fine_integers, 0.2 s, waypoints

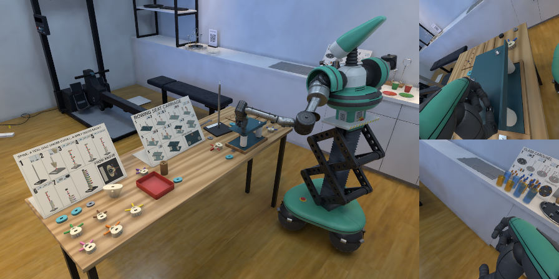R 546 -363 170, 27 22 -94, 64 -77 1, 34, tips 16 13 110, 15 80 110, 6 44 74, -10 40 66, -21 39 60. L 235 584 122, 0 0 -100, -75 66 0, 1, tips 17 -35 106, 19 -59 108, 6 -44 73, -10 -40 65, -21 -39 59. Base. Camera -1009 1512 940, 76 -43 -49, -49 -87 1
54609,-36309,16963,-28075,-10139,-5050,3395,1554,1295,10971,1524,8001,11028,610,4377,7445,-997,4003,6593,-2105,3935,5956,23462,58432,12206,12953,-28599,55,137,1733,-3513,10611,1860,-5941,10783,595,-4358,7336,-1000,-4014,6537,-2141,-3942,5936,0,0,0

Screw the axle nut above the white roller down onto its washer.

54650,-36268,16921,-28078,-10140,-5035,3401,1558,1303,10967,1515,7986,11023,629,4368,7480,-1002,4011,6521,-2147,3926,5893,23623,58322,12112,6932,-30599,31,59,1983,-4947,9772,2109,-4694,9940,593,-4319,7072,-1003,-4030,6304,-2050,-3941,5675,-5,2,3
